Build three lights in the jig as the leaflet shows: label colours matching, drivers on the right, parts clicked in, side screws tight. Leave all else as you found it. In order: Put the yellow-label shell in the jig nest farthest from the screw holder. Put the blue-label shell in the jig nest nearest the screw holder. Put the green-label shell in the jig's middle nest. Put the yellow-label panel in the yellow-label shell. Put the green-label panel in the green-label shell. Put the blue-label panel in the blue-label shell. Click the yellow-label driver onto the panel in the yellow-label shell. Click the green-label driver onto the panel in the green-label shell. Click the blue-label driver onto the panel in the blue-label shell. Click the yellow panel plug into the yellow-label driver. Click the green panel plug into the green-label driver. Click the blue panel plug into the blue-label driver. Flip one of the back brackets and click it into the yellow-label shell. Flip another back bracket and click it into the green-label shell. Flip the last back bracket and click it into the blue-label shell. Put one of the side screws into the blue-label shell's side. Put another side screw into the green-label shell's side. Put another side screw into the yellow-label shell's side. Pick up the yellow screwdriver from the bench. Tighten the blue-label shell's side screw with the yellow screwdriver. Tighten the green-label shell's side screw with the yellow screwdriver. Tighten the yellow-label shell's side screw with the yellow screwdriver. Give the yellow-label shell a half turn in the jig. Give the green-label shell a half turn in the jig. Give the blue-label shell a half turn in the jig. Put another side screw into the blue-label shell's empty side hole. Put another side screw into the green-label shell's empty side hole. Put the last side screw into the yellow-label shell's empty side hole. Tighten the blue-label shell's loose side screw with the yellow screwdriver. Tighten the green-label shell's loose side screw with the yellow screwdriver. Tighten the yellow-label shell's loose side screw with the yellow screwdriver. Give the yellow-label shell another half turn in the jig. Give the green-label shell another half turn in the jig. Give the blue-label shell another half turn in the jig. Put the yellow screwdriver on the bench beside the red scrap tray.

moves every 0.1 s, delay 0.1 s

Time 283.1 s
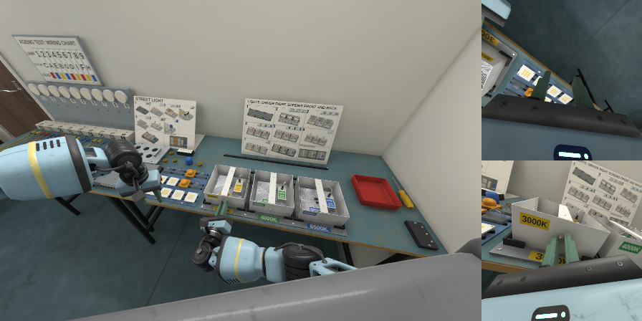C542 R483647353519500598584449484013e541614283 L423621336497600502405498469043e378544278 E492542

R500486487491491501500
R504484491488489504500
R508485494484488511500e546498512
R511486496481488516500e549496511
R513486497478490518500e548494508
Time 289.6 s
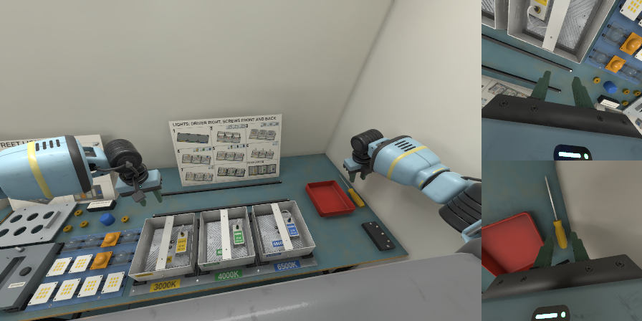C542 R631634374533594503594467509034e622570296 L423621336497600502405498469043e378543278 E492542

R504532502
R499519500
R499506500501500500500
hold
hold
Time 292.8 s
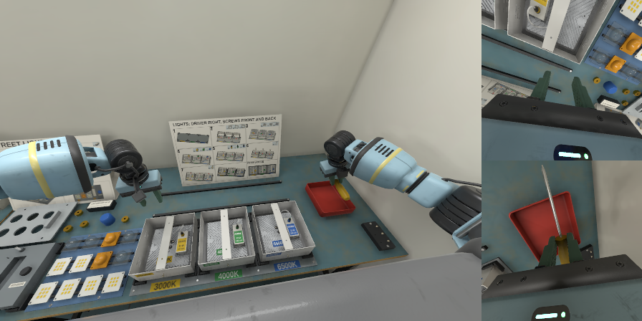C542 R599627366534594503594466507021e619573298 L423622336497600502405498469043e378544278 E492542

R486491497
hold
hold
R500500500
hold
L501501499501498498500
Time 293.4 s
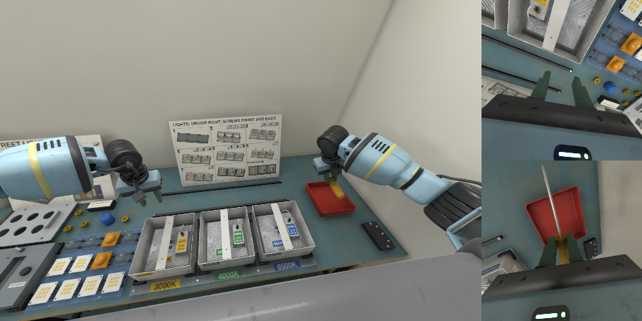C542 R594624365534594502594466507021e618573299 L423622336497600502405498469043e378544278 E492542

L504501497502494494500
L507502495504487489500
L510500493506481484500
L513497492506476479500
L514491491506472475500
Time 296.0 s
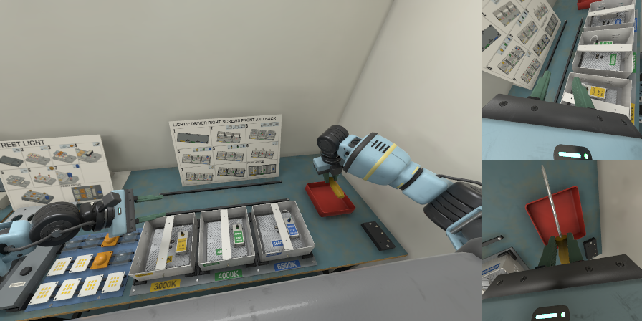C542 R594624365534594502594466507021e618573299 L441609325565552555531548418043e359558238 E492542

L506497491496487476500e499509486
L504495490496487476500e500508486
L502495490495488476500e499507486
L499495490495488477500e500506487
L497494489496490479500e500504488
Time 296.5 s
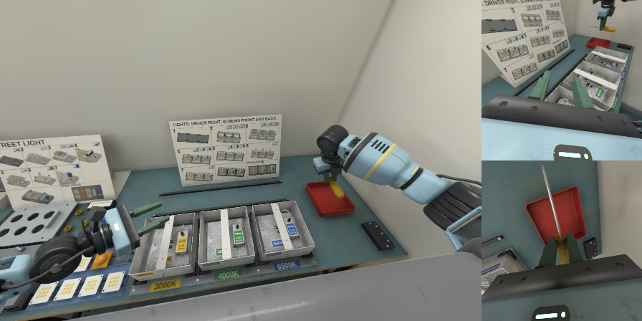C542 R594624365534594502594466507021e618573299 L444608319568525569568515428043e359563229 E492542

L496493491497491481500e500503489
L496495492497492483500e500503492
L496494493498494486500e500502493
L496497494499496490500
L497498496500497494500
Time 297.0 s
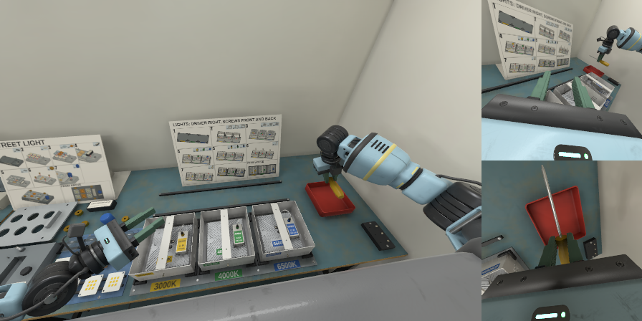C542 R594624365534594502594466507021e618573299 L442604315562509578578490439043e359564225 E492542

L499498498500498497500
hold
hold
R485498496500502501500
R469496493500506503500e491502507
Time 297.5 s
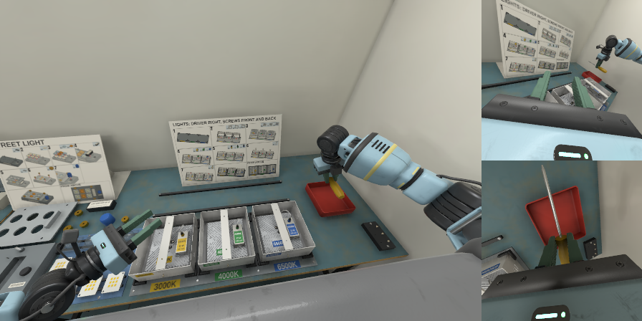C542 R594624365534594502594466507021e618572299 L441604313560506580579485441043e359564224 E492542

R457495490501508504500e486504510
R451494489501509505500e484502512
R449494488501510505500e483494515
R449493488501511505500e483487517
R449493489501510505500e482487517
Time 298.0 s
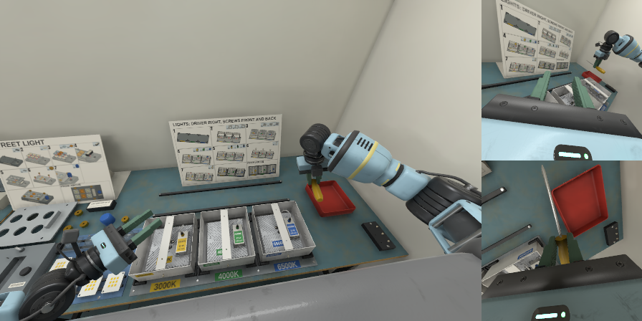C542 R572621360527596500596473492021e611573305 L441604314560506580579485441043e359564224 E492542

R448494488501510505500e480489516
R449494488501510505500e477494515
R449493489501510505500e476492514
R449494489501510506500e474496514
R449493489501510505500e472501512 L502500501500500500497
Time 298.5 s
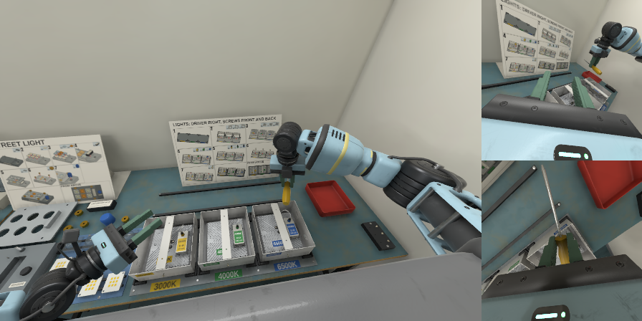C542 R544618353518598498594482473021e599568314 L441604314560506580579485441043e359564224 E492542

R449495488501510505500e470505510 L513501504501500499500
R449493489501510505500e469504508 L526502508502499498500
R450493489501510506500e467504507 L537504509502498497500
R449494489501510505500e466504506 L543506509
R450494489501510505500e465503505 L546508506499500500500
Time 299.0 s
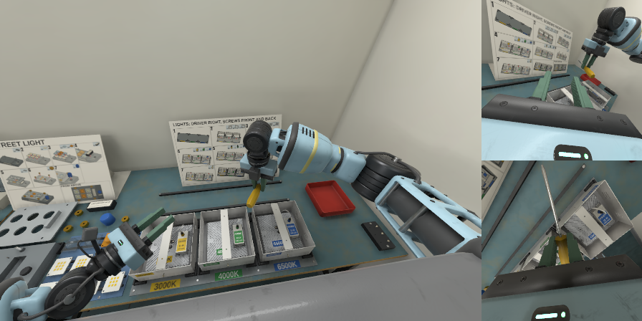C542 R516615347509600498589491455020e582569319 L451605317559502581580484442040e362574230 E492542

R451493489501509505500e466502504 L545508503498501502500
R459494491501508504500 L538506500499502503500
R470496494501506503500 L527506499499502503500
R484497497501503502500 L514503499
L505501499
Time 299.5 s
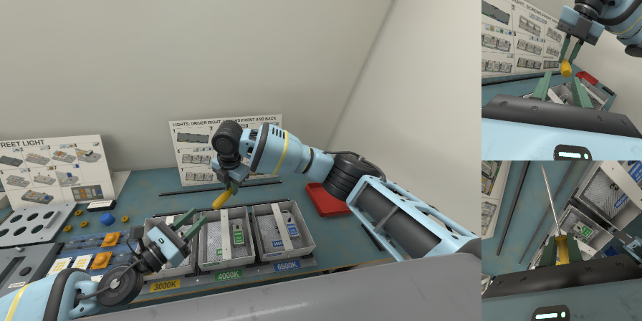C542 R493612342501600499581499441020e565570320 L472609318560505580579485441040e371588243 E492542

hold
hold
hold
L507501511502500503500
L515501521505500506500
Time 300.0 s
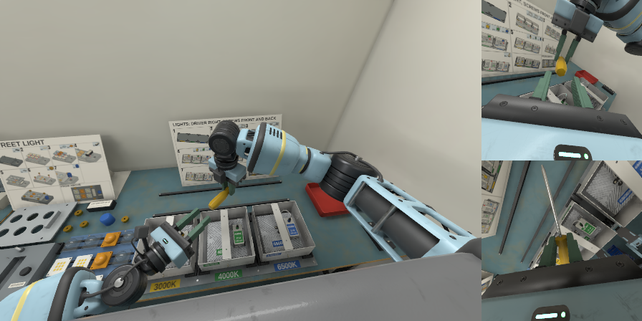C542 R492612342500600500581500441020e565570320 L474609318561506579579485441040e372588244 E492542

L519501526507500507500
L519502526506500506500
L518502523
L516501521501500501500
L514501519
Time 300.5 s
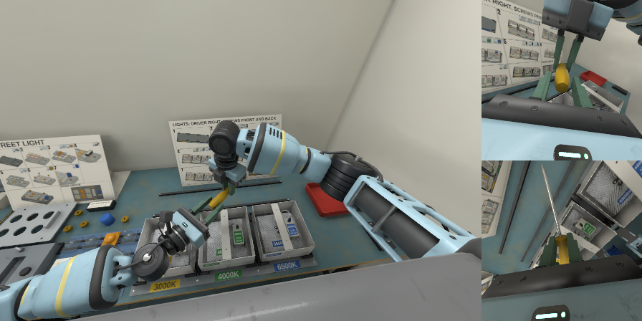C542 R492612342500600500581500441020e565570320 L484610332560504580580498440040e382594259 E492542

R500500500 L512501516
L507501509
hold
hold
L500500499500500500461
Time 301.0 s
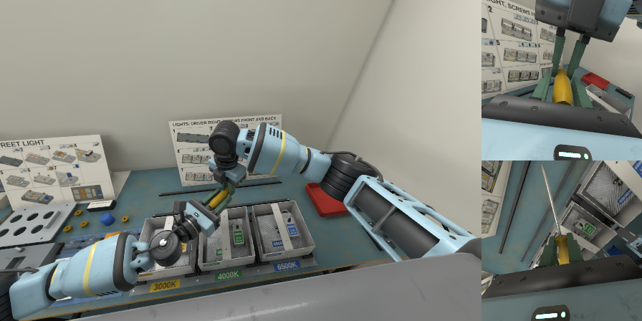C542 R492612342500600500581500441020e565570320 L488610337560504580580498440040e386595263 E492542

hold
L500500500
hold
hold
hold
R500500500500500500513
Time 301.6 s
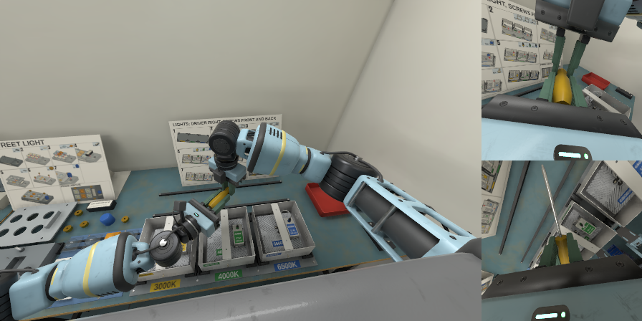C542 R492612342500600500580500440020e565570320 L488610337560504580580498440026e386595263 E492542

hold
hold
hold
R500492500
R501476501e502480505
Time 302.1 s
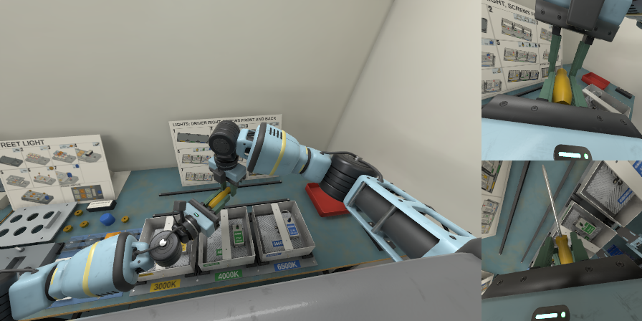C542 R492611342500600500580499440033e565570320 L488610337560504580580498440026e386594262 E492542

R511472507500496500500e512473506
R529483517500491500500e525482503
R542497525500487500500e534494499
R547502528500485501500e536497496
R547504528500485501500e534497495
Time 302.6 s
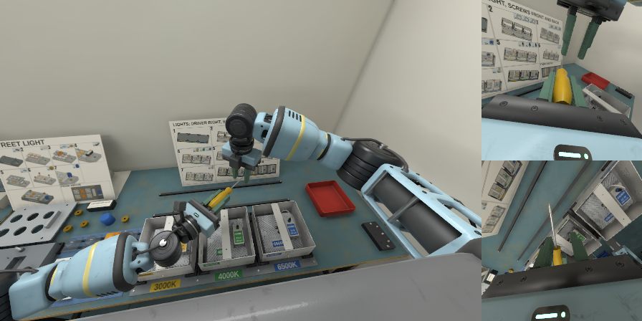C542 R505603350500600500588500453033e574562322 L488610337560504580580498440026e386595262 E492542

R546505528501485500500
R546506527501485499500
R546504528500485500500
R546504528500485500500
R546505528501486500500
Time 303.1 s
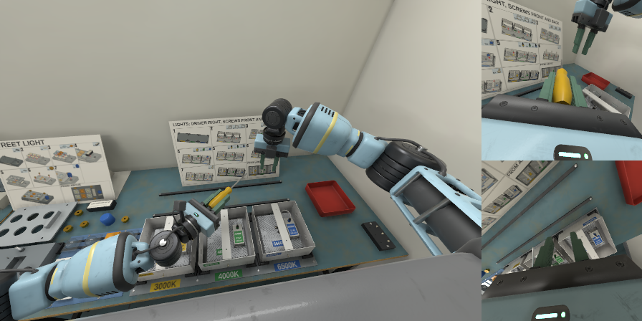C542 R530605365499600499598500479033e590561319 L488610337560504580580498440026e386594263 E492542

R541505525501487500500
R533504520500489500500
R521502512500493500500
R509500505
R502500501
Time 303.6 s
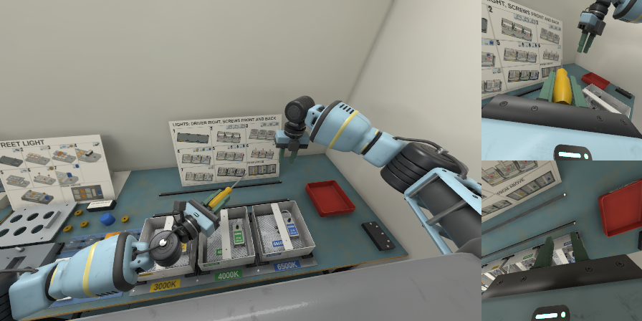C542 R547607375499600500600501498033e597560316 L488610337560504580580498440026e386594262 E492542

R500500500500500499500
Re500496501
hold
hold
hold
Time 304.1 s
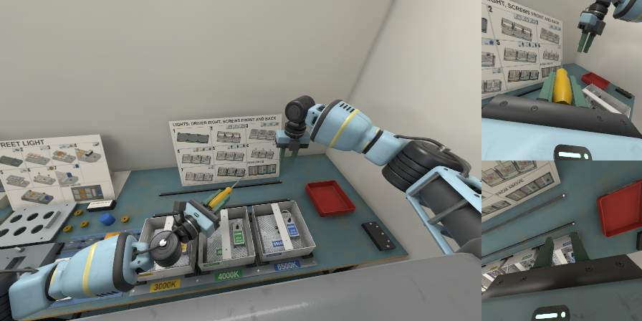C542 R548607375500600500600500498033e597559316 L488610337560504580580498440026e386594262 E492542

hold
hold
R499501500
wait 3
B497499500
B490496500
B480492500
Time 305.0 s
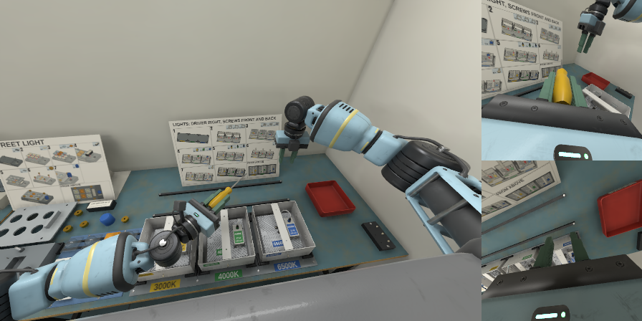C542 R547607375500600500600500498033e597559316 L488610337560504580580498440026e386594262 E492542

B469487500
R502498496 B460483500
B452480500
B446477500
B442475500
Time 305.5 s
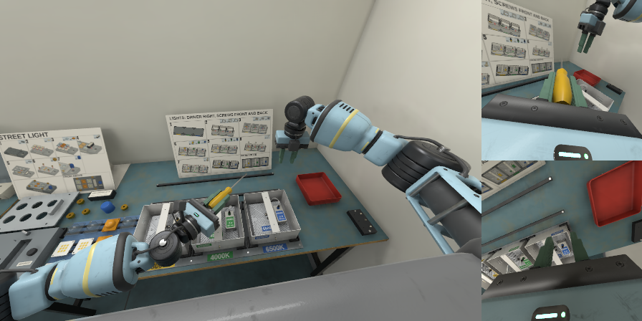C542 R548607375500600499600500498033e597559316 L488610337560504580580498440026e386594262 E492542

B440475500
B439475500
B441475500
B445477500
B450479500
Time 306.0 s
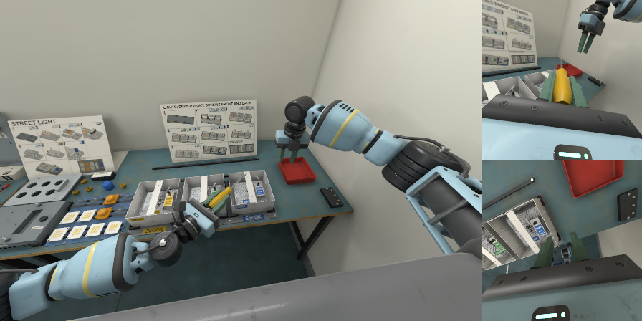C542 R547607375500600500600500498033e597559317 L488610337560504580580499440026e386595263 E492542

B457482500
B466486500
B476490500
B486494500
hold
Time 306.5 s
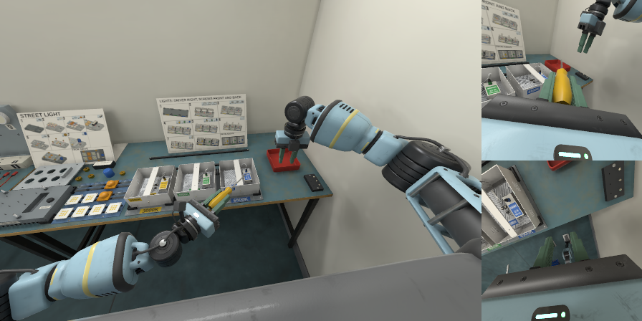C542 R547607375500600500600500498033e597559317 L488610337560504580580499440026e385595263 E492542

hold
hold
hold
hold
hold
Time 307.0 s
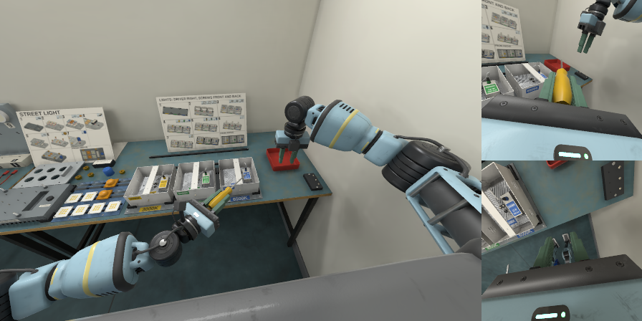C542 R547607375500600500600500498033e597559316 L488610337560504580580498440026e386594262 E492542

hold
hold
L502505498508497510500
L505512494515494521500
L510520492517488526500
